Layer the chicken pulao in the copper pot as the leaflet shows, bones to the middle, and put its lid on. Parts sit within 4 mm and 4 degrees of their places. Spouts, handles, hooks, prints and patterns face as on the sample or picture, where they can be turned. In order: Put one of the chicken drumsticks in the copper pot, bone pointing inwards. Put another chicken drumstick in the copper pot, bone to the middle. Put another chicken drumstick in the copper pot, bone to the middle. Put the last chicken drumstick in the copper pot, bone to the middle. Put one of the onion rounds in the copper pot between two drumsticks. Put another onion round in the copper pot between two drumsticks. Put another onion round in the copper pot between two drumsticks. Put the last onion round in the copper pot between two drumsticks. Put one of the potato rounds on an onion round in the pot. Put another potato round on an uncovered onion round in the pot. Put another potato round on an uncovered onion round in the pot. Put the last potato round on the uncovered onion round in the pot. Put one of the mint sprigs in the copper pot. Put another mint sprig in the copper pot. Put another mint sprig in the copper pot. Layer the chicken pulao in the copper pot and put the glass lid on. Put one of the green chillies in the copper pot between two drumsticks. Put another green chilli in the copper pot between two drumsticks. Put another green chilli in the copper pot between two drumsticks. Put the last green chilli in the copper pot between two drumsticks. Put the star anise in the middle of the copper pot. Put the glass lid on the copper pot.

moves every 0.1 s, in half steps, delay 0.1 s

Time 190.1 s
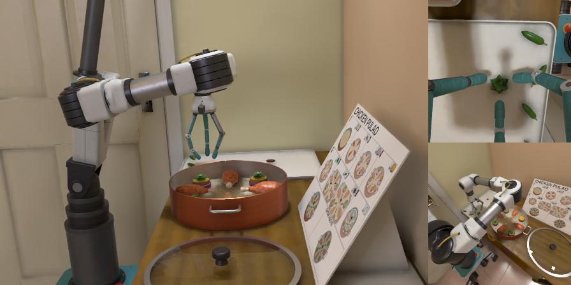C515 R487628670500600497415501553044t500472699i524514699m475514700e496547585

R499522510
R497510504
hold
hold
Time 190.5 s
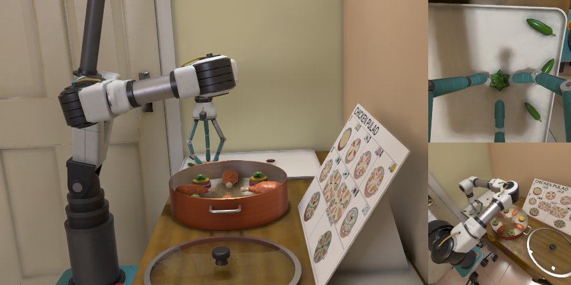C515 R487632672500600498415501553044t500472699i524514699m475514700e497549586

hold
R499506503
R499514503
R497526504
R497530504
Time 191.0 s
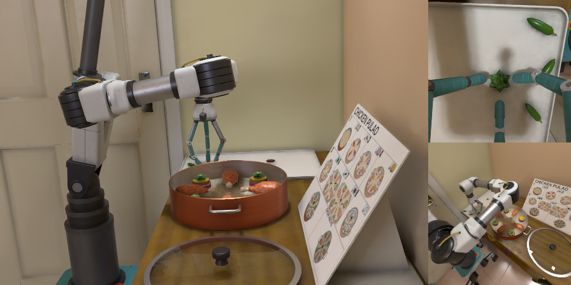C515 R487633672500600498415501553044t500472699i524514699m475514700e497550586

R497528502
R498520501
hold
hold
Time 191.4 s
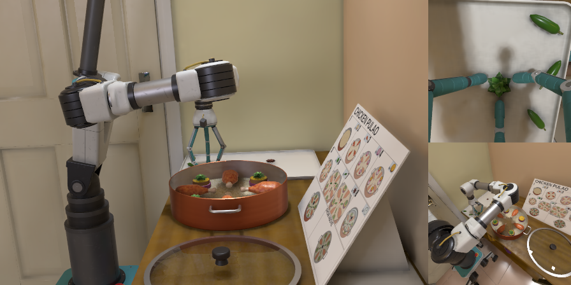C515 R487638672500600498415501553044t500472699i524514699m475514700e497552587

hold
Rt500502500i498499500m503498500
Rt500504500i496498500m505497500
Ri496498500
Rt500504500i496498500m503498500
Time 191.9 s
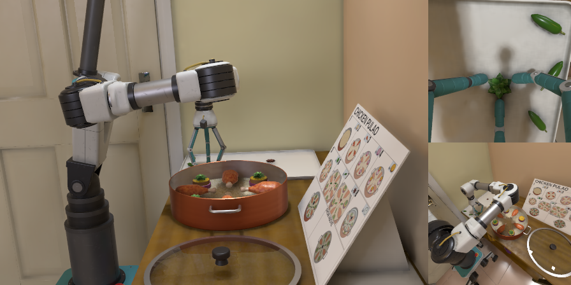C515 R487638672500600498415501553037t500475699i522513699m479512700e497552587

Rt500501500i499499500
Rt500501500i499499500
Ri499499500m502499500
R498492501
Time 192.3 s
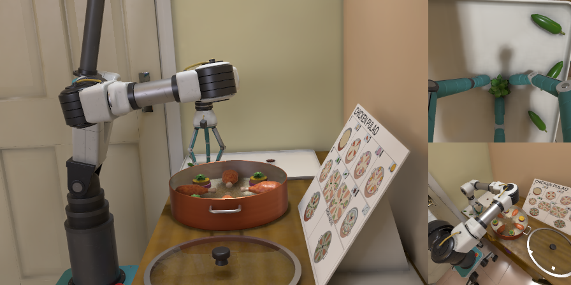C515 R487638672500600498415501553032t500477699i519511699m481511700e497552587

R498482501
R498466501t500501500i499499500
R500450496
R504438479499498498500
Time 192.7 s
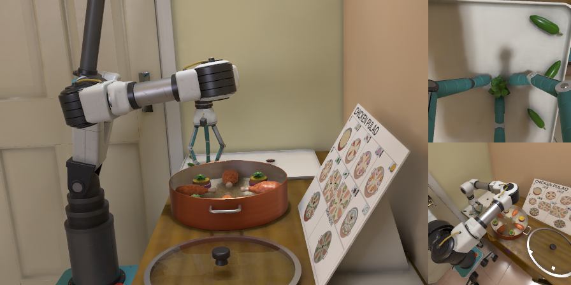C515 R487635672500600498415501553029t500478699i518510699m482510700e497550586

R512430459500494500500t500501500i499500500
R523428430500488500500
R531434407498484501500
R534444389498478501500e454484388
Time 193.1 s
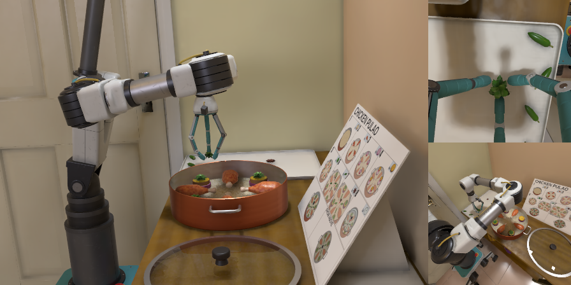C515 R490623664500600498413501549028t500479699i517510699m483510700e493545574

R536454384498472501500
R539462380500470500500
R540466379500470500500
R539472377499470498500
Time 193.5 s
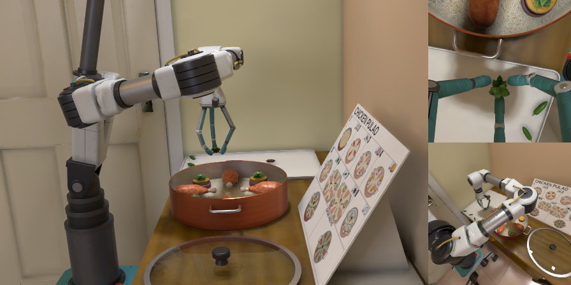C515 R497615643500600499406501535028t500479699i517510699m483510700e483544554

R539476377497470499500
R539480377497470499500
R541484376498470501500e430518420
R541486376498470501500e428516424
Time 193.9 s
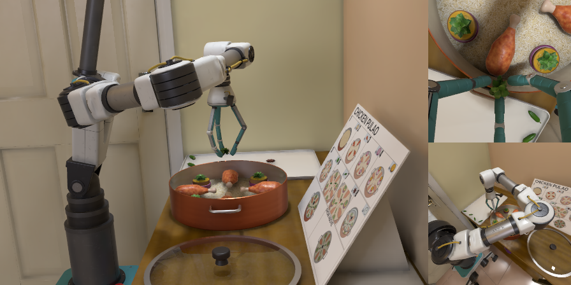C515 R504612622501600499402501517028t500479699i517510699m483510700e471547538

R540490375499470498500e428516432
R541492376499468498500e433520441
R540496375497470499500e437520448
R541498376497470499500e441518455
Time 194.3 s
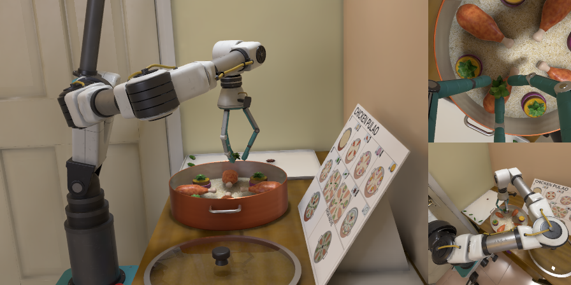C515 R512610600501600499400501499028t500479699i517510699m483510700e459550527

R539502377497474499500
R535506387499478498500
R531512400499484498500
R525516422
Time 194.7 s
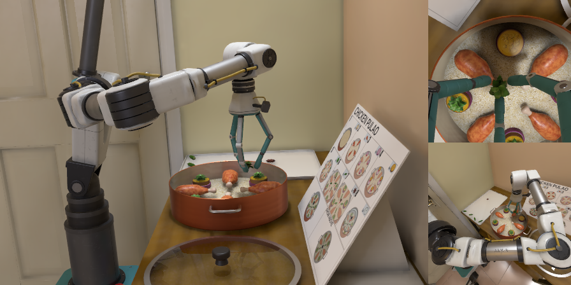C515 R519611578501600499401501484028t500479699i517510699m483510700e450553521

R519518444
R511516466
R505512484
hold
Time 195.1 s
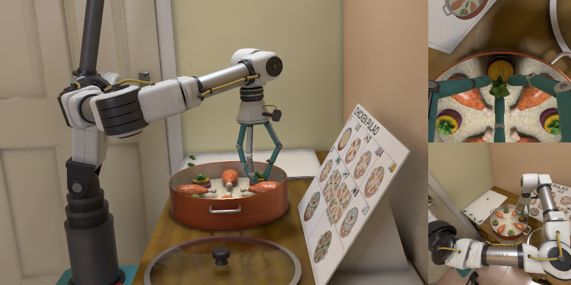C515 R522615569502600499402501481028t500479699i517510699m483510700e448555520

hold
hold
R499504503500498500500
R499512503
R498522501
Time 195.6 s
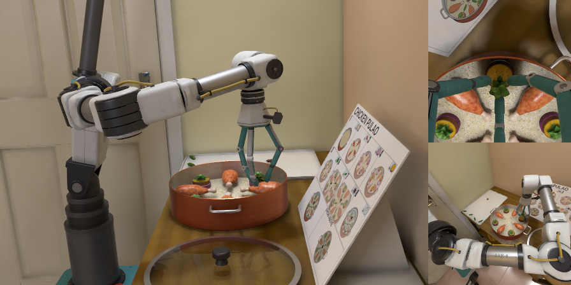C515 R522616568502600498402502481028t500479699i517510699m483510700e448556520

R500528500
R497532499
R498532501
R498528501
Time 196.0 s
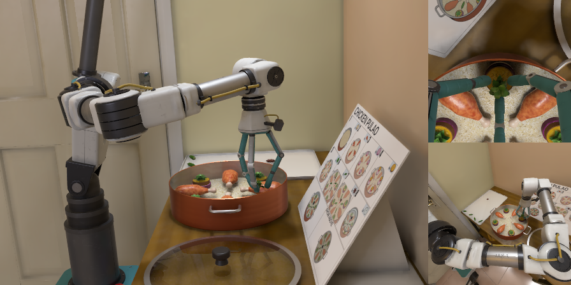C515 R522621568502600498402501481028t500479699i517510699m483510700e448558519

R498522501
R498512501
R499506503
hold
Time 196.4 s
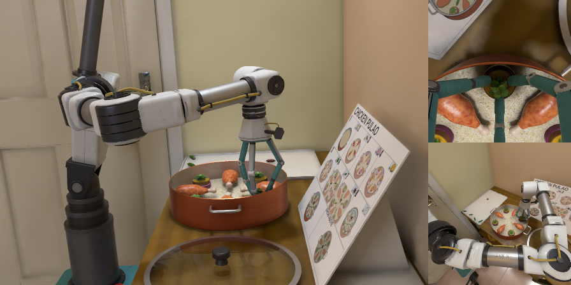C515 R522625568502600499402501481028t500479699i517510699m483510700e447559519

hold
R497498502
hold
hold
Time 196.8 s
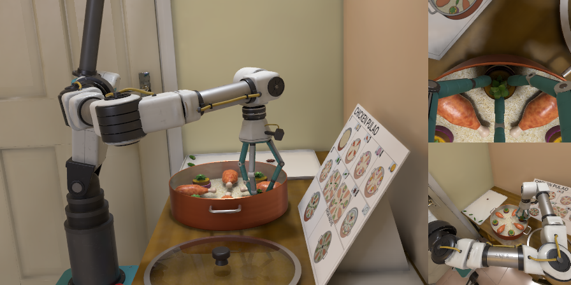C515 R522625568502600499402501481028t500479699i517510699m483510700e447559519

Ri501500500
Rt500499500i501501500m499501500
Rt500497500i503502500m497502500
Rt500496500i504502500m496502500
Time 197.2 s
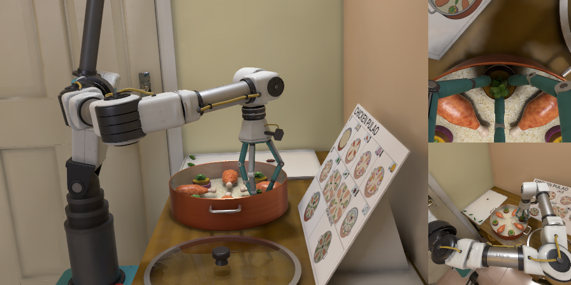C515 R522625568502600499402501481031t500478699i519511699m481511700e447559519

hold
hold
hold
hold
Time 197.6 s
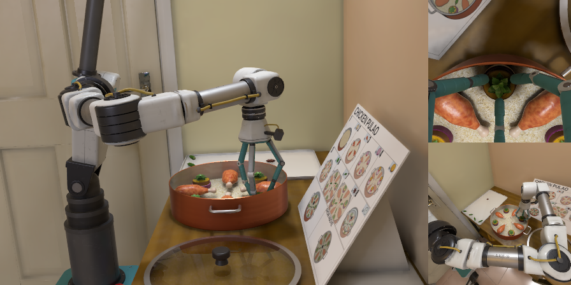C515 R522625568502600499402501481037t500475699i522512699m479512700e447559519

hold
hold
Rt500499500i501501500m499501500
R499496503t500497500i503502500m497502500
hold
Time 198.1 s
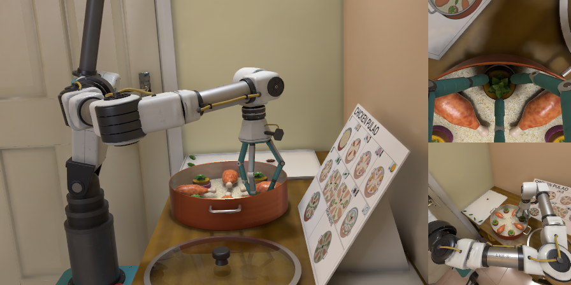C515 R522625568502600499402501481040t500474699i523513699m478513700e447559519

R499494503
R498492501
R498482501
R497472504e501488502
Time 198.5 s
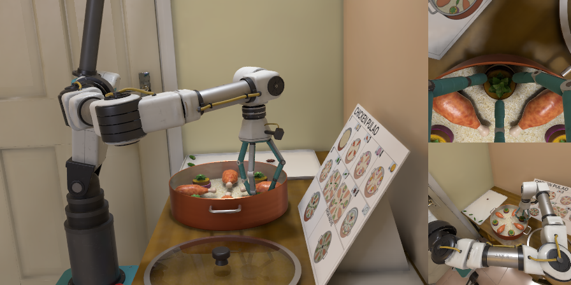C515 R522624568502600499402501481043t500472699i525514699m476514700e447559519

R494454510e505482504
R489442525500496500500e508478507
R475444558498486501500
R463458589498472501500
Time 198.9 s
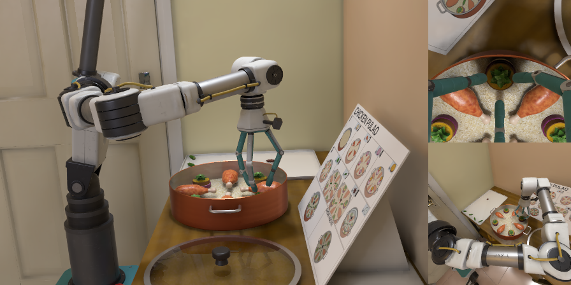C515 R521616571502600499402502478044t500472699i525514699m476514700e449555520

R453472613498452501500
R451484617499434503500
R454490610499422503500
R455494605499416503500e541490528
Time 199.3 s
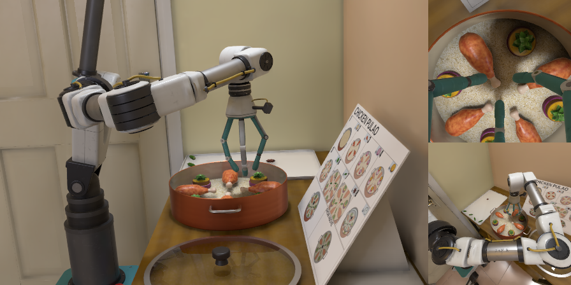C515 R513613590502600498416500446044t500472699i525514699m476514700e456553525

R457496599501414502500
R459496599501414502500
R459500599502414503500
R459502599499414503500
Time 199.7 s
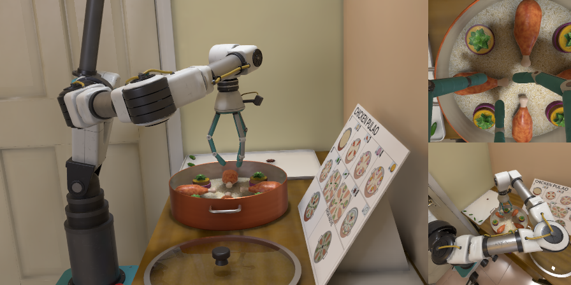C515 R506613607501600498454499411044t500472699i525514699m476514700e464551531

R459502599499414503500
R458502597501414502500e552496551
R460504598501414502500
R459504596501414502500
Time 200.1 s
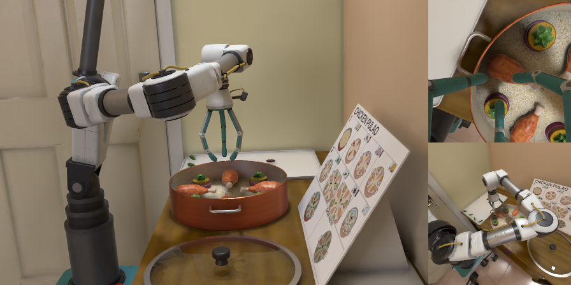C515 R499614624501600498504498400044t500472699i525514699m476514700e474550541

R459506599501414502500
R458508597501414502500
R458510597501414502500
R458512597501414502500e548506578
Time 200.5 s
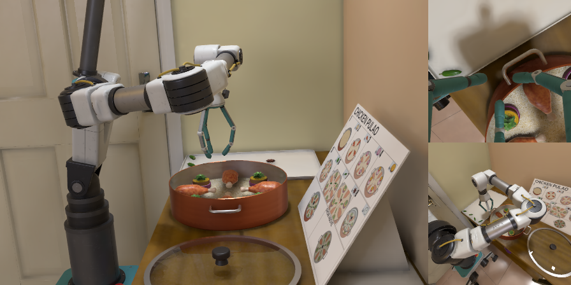C515 R492615641501600499553499415044t500472699i525514699m476514700e484551554

R460512598501414502500
R459514596501414502500
R459516596501414502500
R459520596501414502500
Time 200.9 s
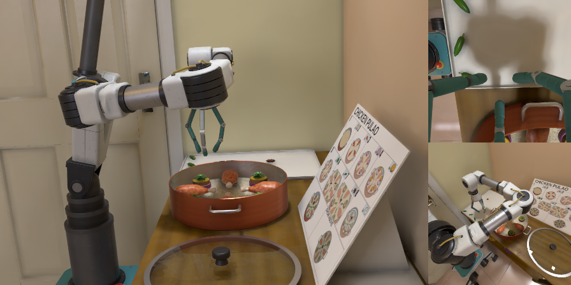C515 R486618657500600499588500453044t500472699i525514699m476514700e493552570

R458526601500416500500
R455532605500420500500
R455538600502436499500e522520602
R461542590503454501500
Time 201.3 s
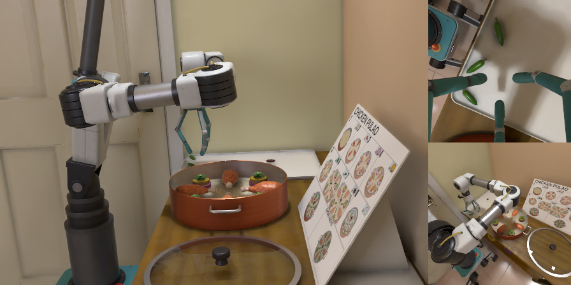C515 R478623675500600499600500499044t500472699i525514699m476514700e498556590

R471542567503472501500
R481540545
R488532523500494500500
R494522510
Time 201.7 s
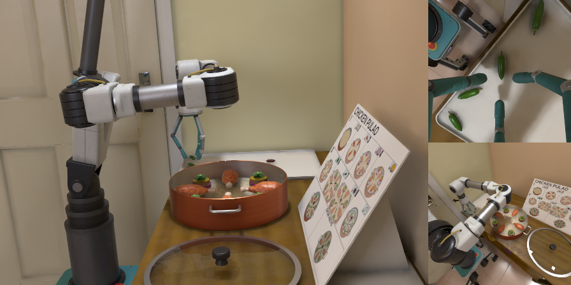C515 R474631684500600499599500512044t500472699i525514699m476514700e500559600

hold
hold
hold
hold
R499506503t500504500i496497500m504497500
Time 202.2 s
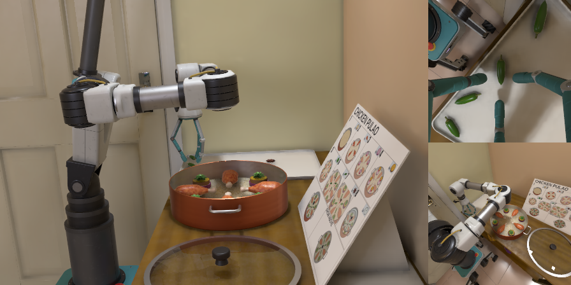C515 R474632684500600499599500512044t500472699i525514699m476514700e500560600

R500514504502500499500i492495500
R501524506t500504500i496498500m504498500
R500530504t500504500i496498500m505498500
R499526503t500504500m504498500
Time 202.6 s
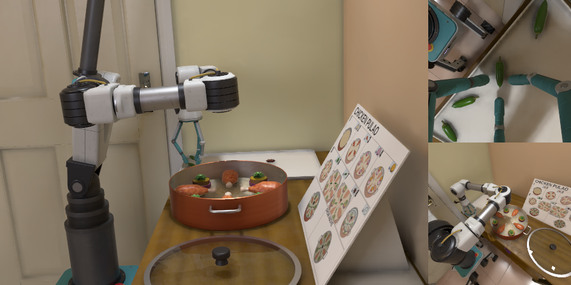C515 R475636685500600500599500512031t500478699i519511699m481511700e500562600

R499518503t500499500i499500500m501500500
R499508503t500501500i498499500m502499500
Ri499499500m501499500
Rt500501500
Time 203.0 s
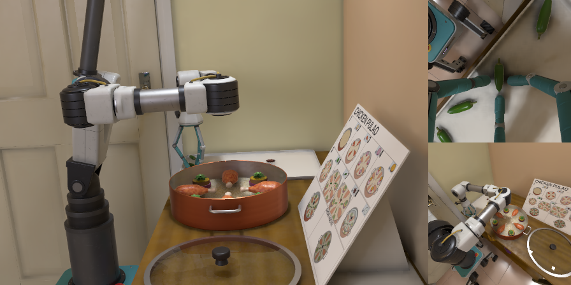C515 R475638685500600500599500512025t500480699i516509699m484509699e500564600

Rt500501500i499499500m502499500
Rm501499500
Ri499499500m502499500
Rt500503500i497498500m504498500
Rt500504500i496498500m504498500
Ri496498500m504498500
Rt500504500i497498500
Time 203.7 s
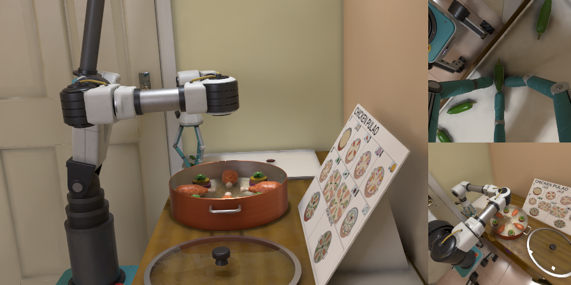C515 R475638685500600500599500512016t500484699i512507699m489507699e500564600

Rt500504500
Rt500501500i498499499m502498499
Rt500499500m503498499
R498498501
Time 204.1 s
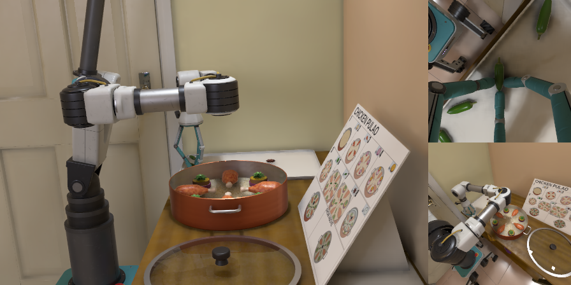C515 R475638685500600500599500512014t500485700i511507699m489506700e500564600

R498488501
R498474501m501499499
R502452495500504500500t500502499m502499499
R505436484500508500500m501500500
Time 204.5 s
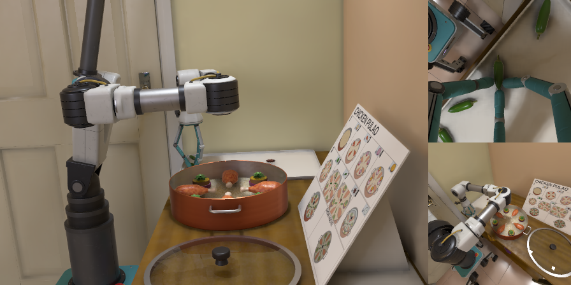C515 R475636685500600500599500512012t500484699i510506699m492505699e500562600

R512426459500522500500t500501500
R516438450500528500500t500503501i499500501m498501501
R511462462500522500500
Rt500501500i499500500m501499500
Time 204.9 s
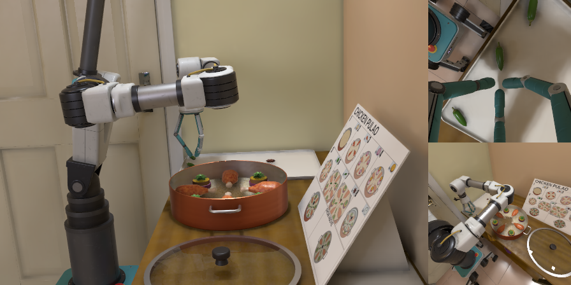C515 R477625678500600501600500500010t500487700i510506699m491505699e499556591

Rt500501500m499500500
hold
R497502504t500497500i505502500m495503500
R495508512500496500500t500493500i508504501m493504500
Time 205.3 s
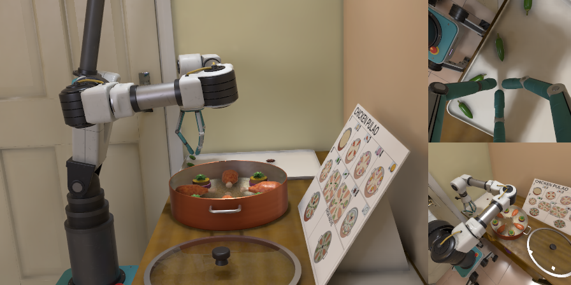C515 R477624677500600501600500497009t500488700i509506699m490505699e499556591

R489518522500490500500
R486528533500484500500
R485532538497480499500m499501500
R485530536497480499500
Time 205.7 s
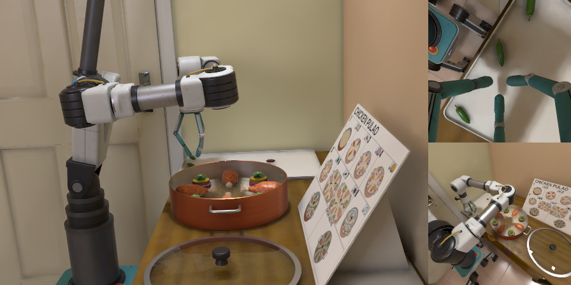C515 R476627681500600501600500504024t500482700i516509700m484509699e499559596

R488522527497484499500
R492514518
R494508510
hold
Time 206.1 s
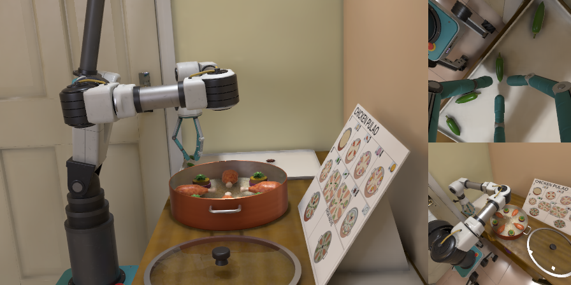C515 R474631685500600499599500512025t500482700i516509700m484509699e500560601

hold
hold
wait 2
R499506503503498501500
R497514504
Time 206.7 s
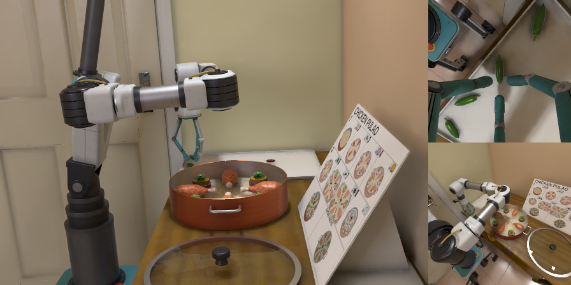C515 R474632685500600499599500512025t500482700i516509700m484509699e500561601

R497526504
R497532504500498500500
R499528503
R499518503
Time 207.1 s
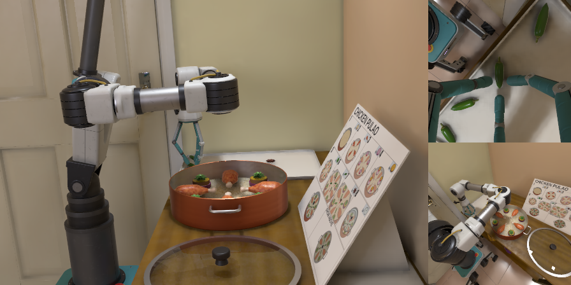C515 R474636686500600500599500513025t500482700i516509700m484509699e500564601

hold
hold
R498500501
hold
hold
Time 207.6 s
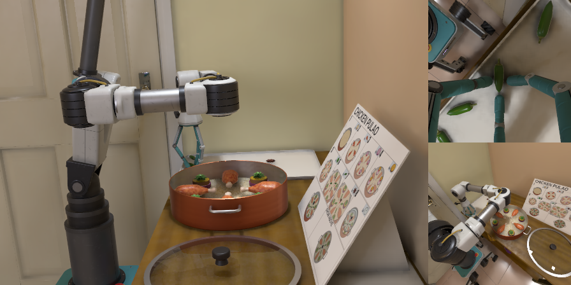C515 R474638686500600500599500514025t500482700i517509700m484509699e500564601

hold
hold
R498500501
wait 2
Rt500505500i495497500m504498500
hold
Rt500505500i495497500m504498500
Rt500501500i499500500m504498500
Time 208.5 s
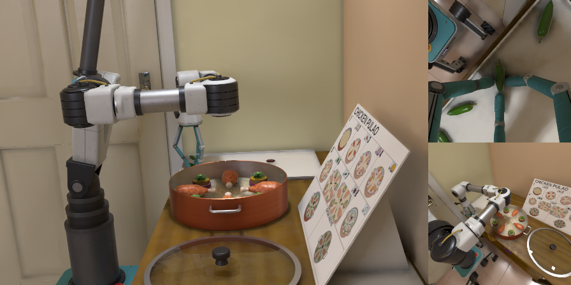C515 R474638686500600501599500514017t500485700i513508700m487508699e500564600

Rt500502499i498498499m501499499
hold
R498494501
R497482502
